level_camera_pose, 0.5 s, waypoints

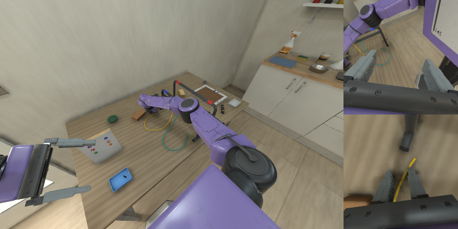R -132 654 640, 17 90 39, 92 0 -40, 31. L -208 291 104, 83 47 30, 15 33 -93, 94. Camera 671, 0 73 68, 100 0 0
R467663410517590539592500460031 L448573276583547530515533407094

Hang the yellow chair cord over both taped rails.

R467662409517591539592500460000
